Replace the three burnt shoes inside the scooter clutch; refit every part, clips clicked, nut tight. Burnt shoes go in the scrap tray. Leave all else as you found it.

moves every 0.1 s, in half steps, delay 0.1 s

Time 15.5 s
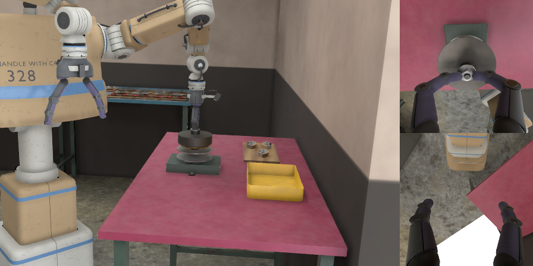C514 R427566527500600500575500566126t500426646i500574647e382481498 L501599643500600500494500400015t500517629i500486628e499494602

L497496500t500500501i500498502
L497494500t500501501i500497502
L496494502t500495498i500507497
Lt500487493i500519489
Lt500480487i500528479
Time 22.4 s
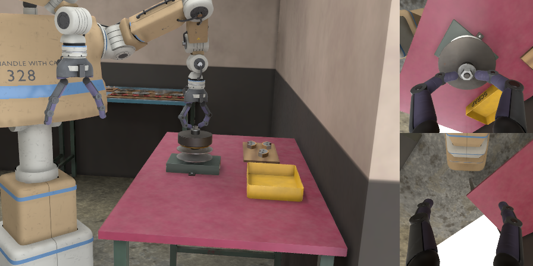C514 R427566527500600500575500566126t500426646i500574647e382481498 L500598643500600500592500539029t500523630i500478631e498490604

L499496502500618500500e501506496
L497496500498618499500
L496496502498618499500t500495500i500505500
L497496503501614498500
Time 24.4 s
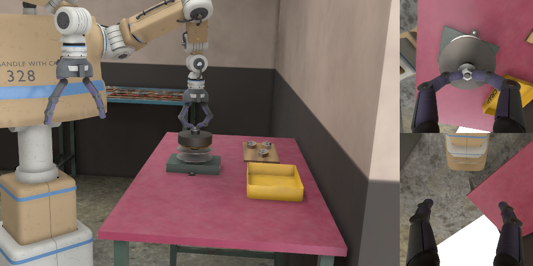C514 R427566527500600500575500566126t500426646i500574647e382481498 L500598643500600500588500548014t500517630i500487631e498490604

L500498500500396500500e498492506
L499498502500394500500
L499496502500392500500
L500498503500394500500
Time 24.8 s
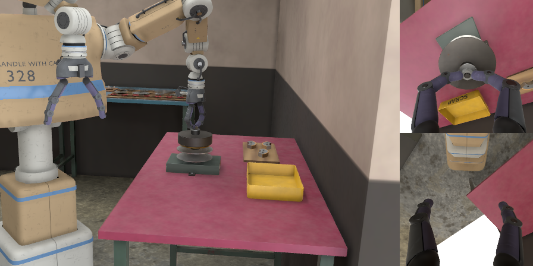C514 R427566527500600500575500566126t500426646i500574647e382481498 L500598642500600500530500595014t500517630i500487631e497488605

L500498503500394500500
L500496503500392500500e499492507
L500496503500394500500
L499498504500392500500
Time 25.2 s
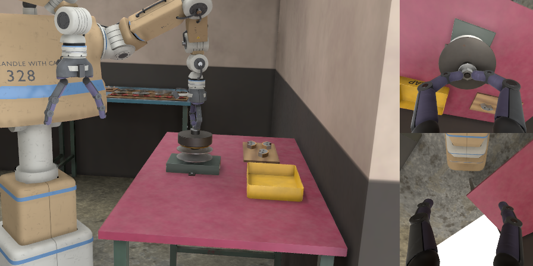C514 R427566527500600500575500566126t500426646i500574647e382481498 L501598642500600500448500585014t500517630i500487631e497487606

L499498504500392500500
L499498504500394500500
L499498504500396500500e496492507
L496498505500394500500t500494497i500512493
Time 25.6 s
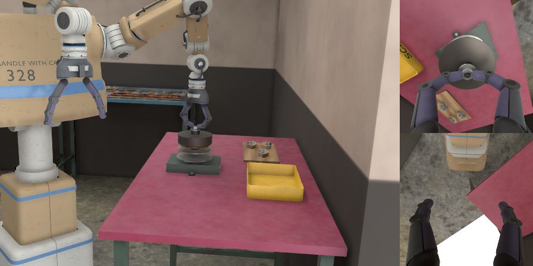C514 R427566527500600500575500566126t500426646i500574647e382481498 L501598643500600500406500534014t500517630i500487631e497486607

L496498505500424500500t500497499i500506498
L496498505500466500500t500501500i500499500
Lt500503500i500497500
Lt500504500i500495500
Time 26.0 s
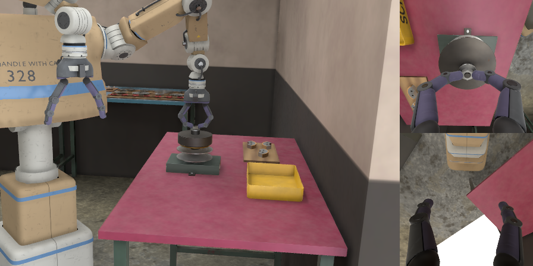C514 R427566527500600500575500566126t500426646i500574647e382481498 L501598643500600500400500500017t500519630i500485631e497485608

Lt500507501i500491500
Lt500503500
Li500496500
hold
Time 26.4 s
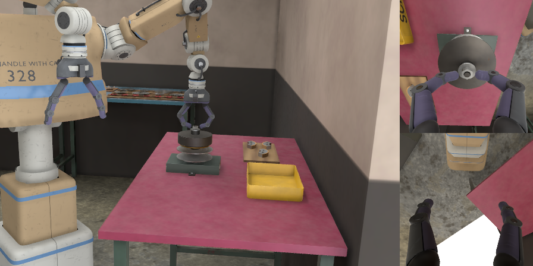C514 R427566527500600500575500566126t500426646i500574647e382481498 L501598643500600500400500501030t500523630i500477631e497485608

hold
L497496500500502500500
L497496500500534500500
L497496497500578500500
L497496497500606500500
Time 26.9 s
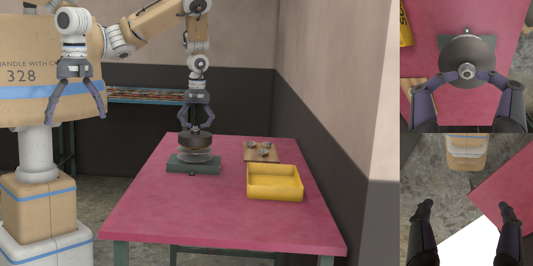C514 R427566527500600500575500566126t500426646i500574647e382481498 L501598643500600500401500517030t500523630i500477631e497486607

L496496499500614500500e502506494
L496498502500616500500
L496498499500616500500
L496496499500616500500
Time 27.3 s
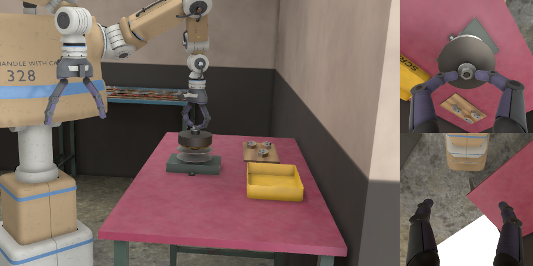C514 R427566527500600500575500566126t500426646i500574647e382481498 L501598643500600500446500584030t500523630i500477631e497487606

L496496499500614500500e501504496
L496498502500616500500
L496498502498616499500
L496496502498614499500
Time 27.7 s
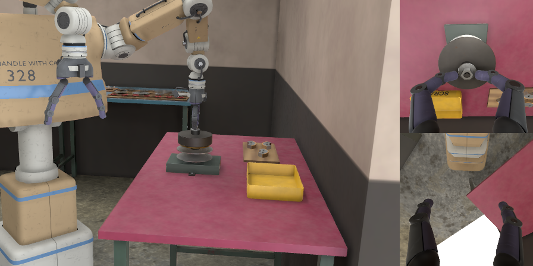C514 R427566527500600500575500566126t500426646i500574647e382481498 L500598643500600500536500593030t500523630i500477631e498488605

L494496501500616500500
L494496501501618498500
L496496502501616498500e501504496
L497498503500616500500
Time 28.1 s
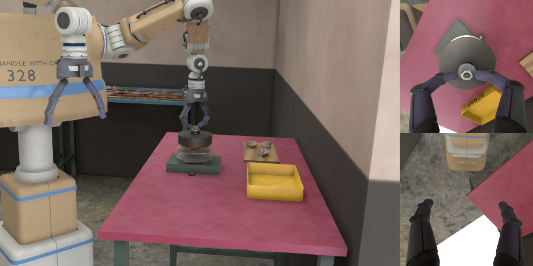C514 R427566527500600500575500566126t500426646i500574647e382481498 L500598643500600500593500536030t500523630i500477631e498490603

L499498502500618500500
L496498502500616500500
L497496500500614500500t500496500i500503499
L497496500500616500500t500493500i500506499e500504497
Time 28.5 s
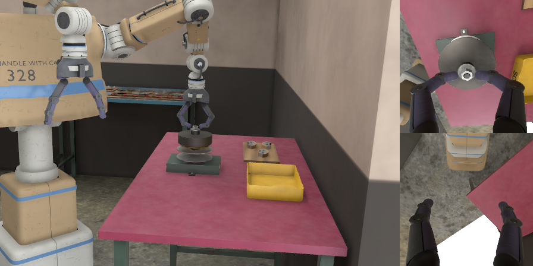C514 R427566527500600500575500566126t500426646i500574647e382481498 L500598643500600500594500465029t500523630i500477631e499492602

L499496502498618499500
L496496502498586499500t500502500i500505500
L496496502500536500500t500503500i500505500
L496498502500508500500i500505501
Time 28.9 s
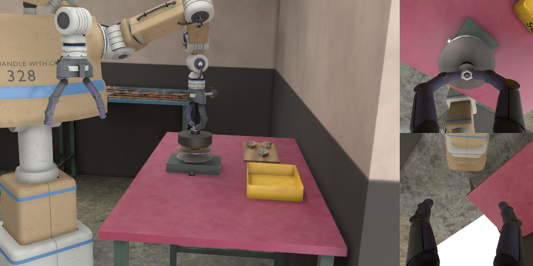C514 R427566527500600500575500566126t500426646i500574647e382481498 L500598643500600500550500413020t500521630i500484630e499492602

L497498500i500505500
Li500505500
L498496499500498500500t500496499i500503498
L498496499500466500500t500493497i500507495
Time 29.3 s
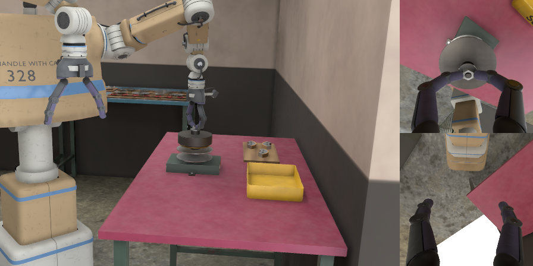C514 R427566527500600500575500566126t500426646i500574647e382481498 L500598644500600500549500413017t500521630i500488631e499492602

L497496497500422500500t500491496i500511493
L496496499500394500500i500512493
L496496499501384498500t500493497i500513493
L498496499501384498500t500493497e496490502
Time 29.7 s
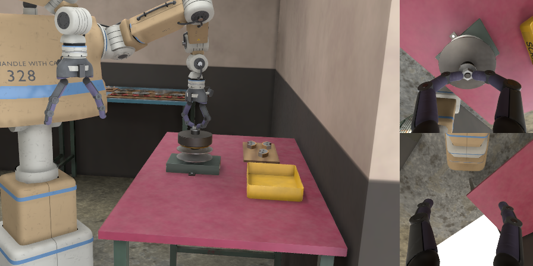C514 R427566527500600500575500566126t500426646i500574647e382481498 L500598643500600500588500453014t500518629i500487631e499491603

L498496499500382500500
L498496499500384500500
L500498500500386500500
L500498500500382500500
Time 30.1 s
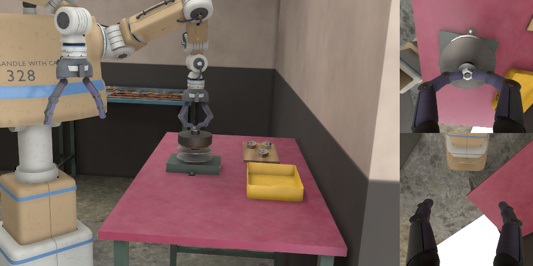C514 R427566527500600500575500566126t500426646i500574647e382481498 L500598643500600500594500534014t500517630i500487631e498490603

L499496502500382500500e498492509
L499496502500382500500
L500498503500384500500
L500498503500384500500
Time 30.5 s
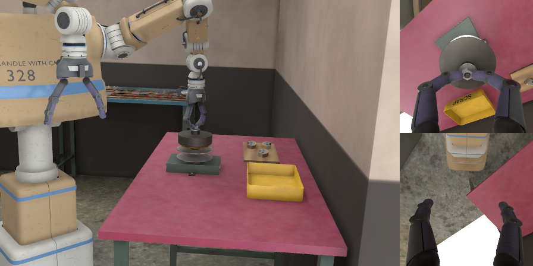C514 R427566527500600500575500566126t500426646i500574647e382481498 L500598642500600500537500593014t500517630i500487631e498488605

L500496503500384500500e496492507
L499496504500384500500
L499496504500384500500
L499496504500384500500
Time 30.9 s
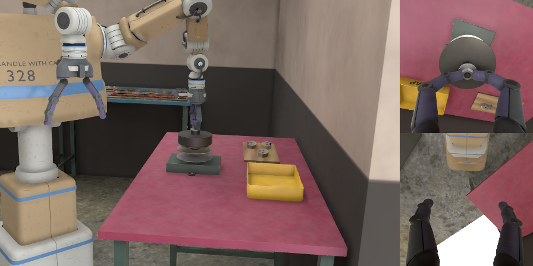C514 R427566527500600500575500566126t500426646i500574647e382481498 L501598642500600500448500585014t500517630i500487631e497487606

L499496504500382500500
L496498505500382500500e498492512
L496498505500386500500t500494497i500513493
L496496505500416500500t500497499i500506497
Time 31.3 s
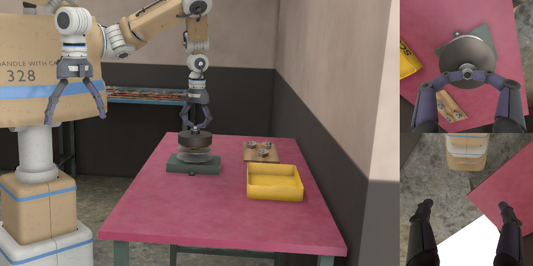C514 R427566527500600500575500566126t500426646i500574647e382481498 L501598643500600500402500518014t500517630i500487631e496485608

L496496505500460500500t500501500i500499500
Lt500503500i500497500
L496498502t500504500i500496500
Lt500507501i500491500
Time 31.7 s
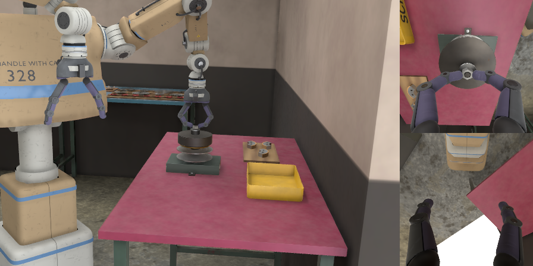C514 R427566527500600500575500566126t500426646i500574647e382481498 L501598643500600500400500500019t500520630i500485631e496485608

Lt500503500i500492499
Li500495500
Li500499500
Lt500499500
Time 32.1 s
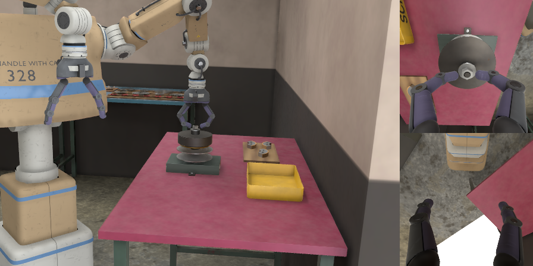C514 R427566527500600500575500566126t500426646i500574647e382481498 L501598643500600500400500500030t500523630i500477631e496485608

L497496500500502500500
L497496500500534500500
L497496500500578500500
L496498499500608500500
L496498499500616500500e502506494
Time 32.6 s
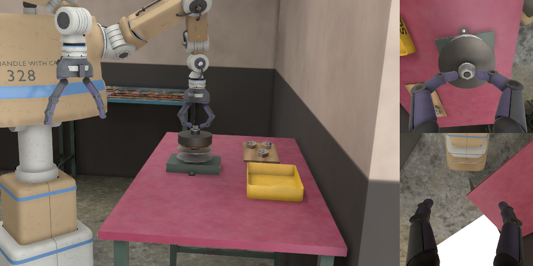C514 R427566527500600500575500566126t500426646i500574647e382481498 L501598643500600500411500546029t500523630i500478631e497486607

L496496499500614500500
L496496499500618500500
L496496502500618500500
L496498502500614500500
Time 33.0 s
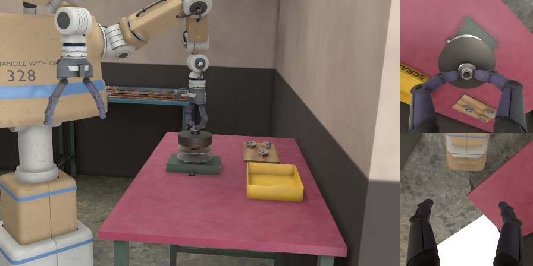C514 R427566527500600500575500566126t500426646i500574647e382481498 L501598643500600500474500596029t500523630i500478631e497487605

L496498502500618500500e503506497
L496496499500618500500
L496496499500618500500
L494496501500616500500
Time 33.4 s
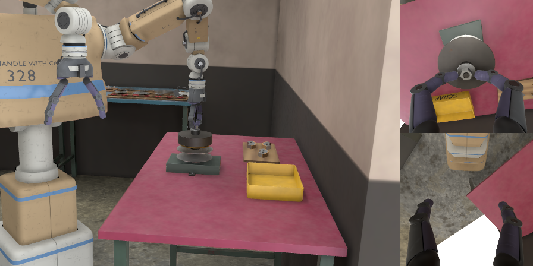C514 R427566527500600500575500566126t500426646i500574647e382481498 L500598643500600500555500583029t500523630i500478631e498488604

L496498502498614499500
L496498502498616499500e503506500
L497496503500618500500
L496496502500618500500
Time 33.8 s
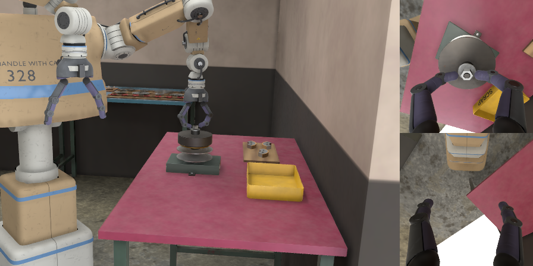C514 R427566527500600500575500566126t500426646i500574647e382481498 L500598643500600500597500526029t500523630i500478631e498490603

L497496500500616500500
L497498500501616498500t500498500i500503500e501506498
L499498502498614499500t500495500i500505500
L497496503498612499500i500505500
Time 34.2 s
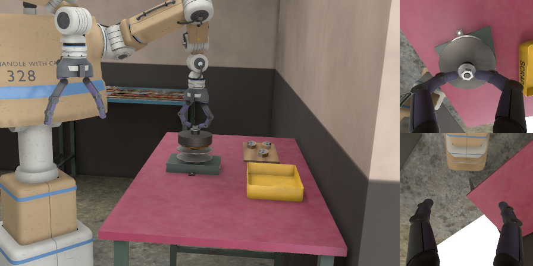C514 R427566527500600500575500566126t500426646i500574647e382481498 L500598643500600500584500446026t500522630i500479631e499491603

L497496503500584500500i500505500
L497496500500540500500t500502500i500505500
Li500505500
Li500506500
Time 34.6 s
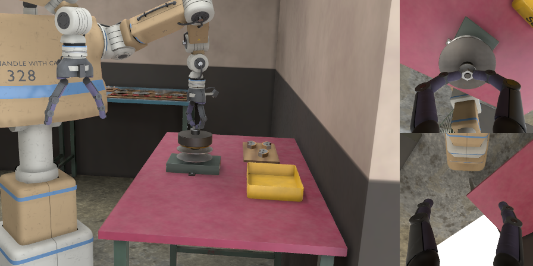C514 R427566527500600500575500566126t500426646i500574647e382481498 L500598643500600500549500413019t500520630i500485631e499492602

Lt500498500i500502499
L496498499501478498500t500495498i500505496
L496498499501434498500t500493497i500508494
L496496499500400500500t500492496i500511493
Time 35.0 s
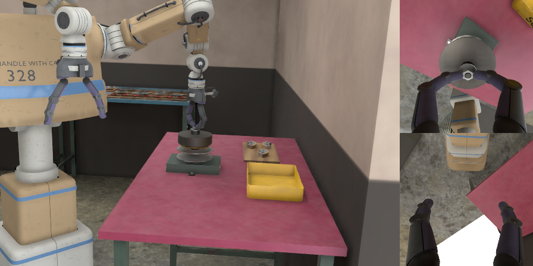C514 R427566527500600500575500566126t500426646i500574647e382481498 L500598643500600500558500419016t500519630i500487630e499492602

L496496499500384500500e496490507
L498496499500384500500t500493497i500513494
L498496499500382500500
L498496499500382500500t500493497
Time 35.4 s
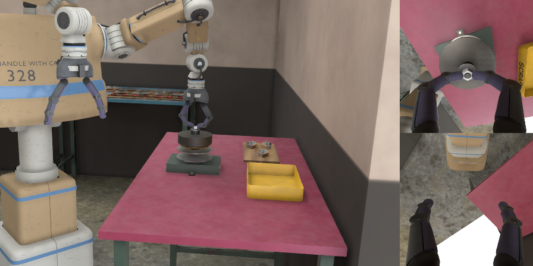C514 R427566527500600500575500566126t500426646i500574647e382481498 L500598643500600500600500497014t500517630i500487631e498490603

L498496499500384500500i500513493
L500498500500384500500
L500498500500382500500e498492506
L500496500500382500500
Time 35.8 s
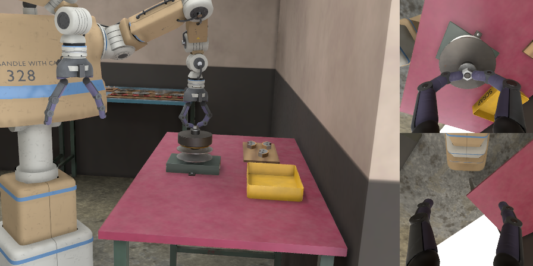C514 R427566527500600500575500566126t500426646i500574647e382481498 L500598643500600500576500565014t500517630i500487631e498489604

L499496502500384500500
L500496503500382500500
L500496503500382500500
L500496503500382500500e498492506
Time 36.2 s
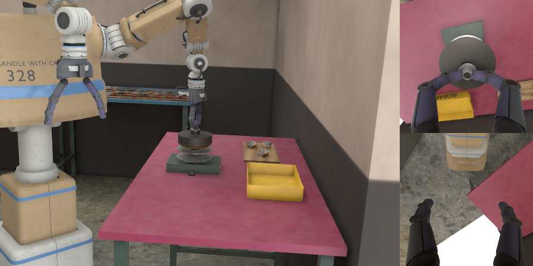C514 R427566527500600500575500566126t500426646i500574647e382481498 L500597642500600500502500600014t500517630i500487631e497488605

L500498503500384500500
L499498504500386500500
L499496504502386501500
L499496504502382501500e496492507
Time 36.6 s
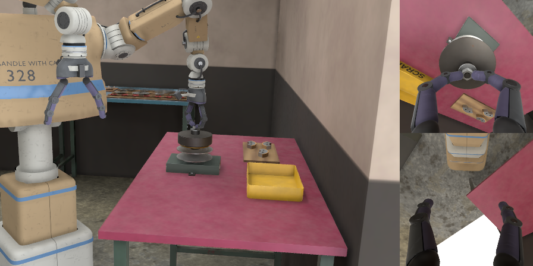C514 R427566527500600500575500566126t500426646i500574647e382481498 L501597642500600500421500561014t500517630i500487631e497486606

L498496506500384500500
L496498505500406500500t500496498i500508496
L496498505500448500500t500499500i500501500
Lt500502500i500498500
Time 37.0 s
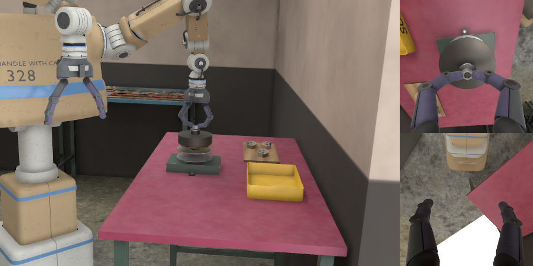C514 R427566527500600500575500566126t500426646i500574647e382481498 L501597643499600500400499502015t500518630i500486631e496485608

Lt500504500i500496500
Lt500507500i500491500
Li500491499
Lt500501500i500495499
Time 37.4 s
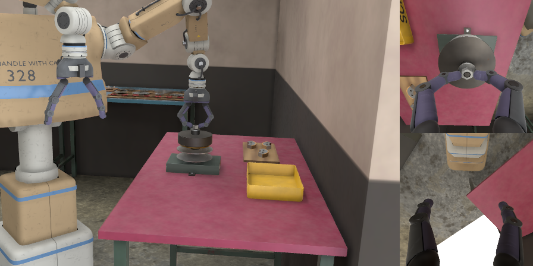C514 R427566527500600500575500566126t500426646i500574647e382481498 L501598643500600500400500501026t500523630i500480631e496485608

hold
L497496500501522498500
L497496500501564498500
L496496499500600500500
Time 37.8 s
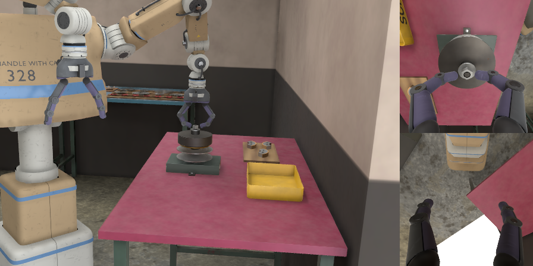C514 R427566527500600500575500566126t500426646i500574647e382481498 L501598643500600500401500512029t500523630i500477630e497485607

L497496497500614500500
L496498499500616500500e501506496
L496498499500616500500
L496498499500618500500
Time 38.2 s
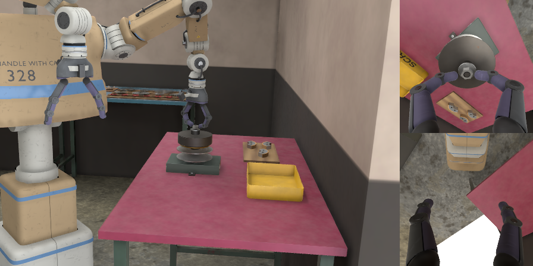C514 R427566527500600500575500566126t500426646i500574647e382481498 L501598643500600500441500580029t500523630i500477630e497487606

L496496499500614500500
L494496501500616500500
L496496502500616500500e503506497
L496498502500614500500
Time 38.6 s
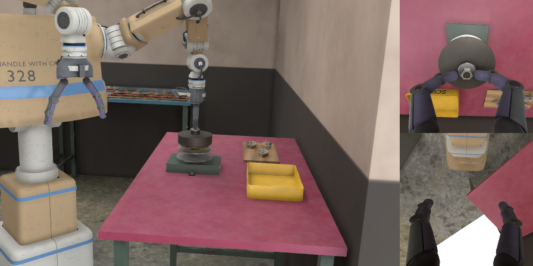C514 R427566527500600500575500566126t500426646i500574647e382481498 L500597643500600500530500595029t500523630i500477630e497488604

L496498502500616500500
L496498502500618500500
L496496502500618500500e503506497
L496496502500616500500
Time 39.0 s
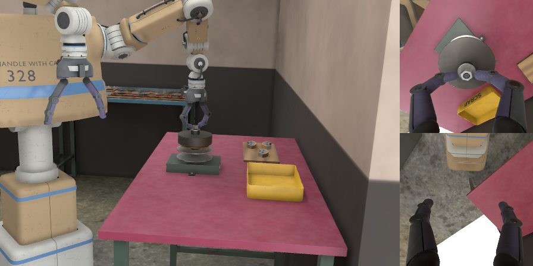C514 R427566527500600500575500566126t500426646i500574647e382481498 L500598643499600500586500551029t500523630i500477630e498490604

L496496502498618499500
L497498500498618499500
L497498500501614498500e501506496
L499498502501614498500t500493500i500505500
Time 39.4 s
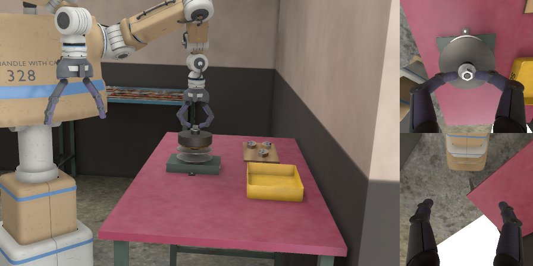C514 R427566527500600500575500566126t500426646i500574647e382481498 L500598643500600500595500469029t500523630i500477630e498491603

L499496502500616500500
L497496503500598500500
L496496502500552500500t500502499i500505500
Li500505500
